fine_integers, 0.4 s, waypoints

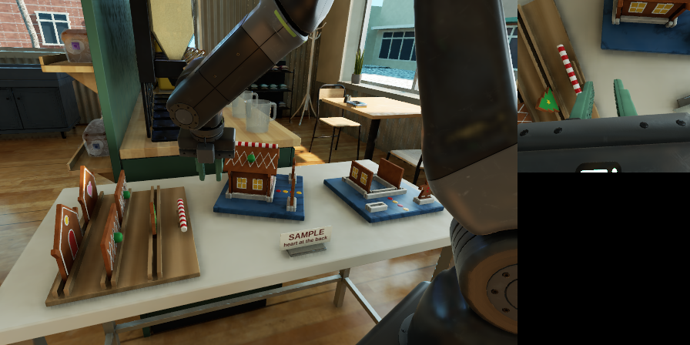R 575 103 155, 30 -20 -93, -59 -81 -2, 27. Base. Camera 44 390 429, 71 -57 -41, -61 -79 4
57526,10328,15469,28452,-9319,5452,2676,0,0,0

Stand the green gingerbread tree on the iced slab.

63105,22856,12454,29487,-5167,6645,2676,-7,-12,0
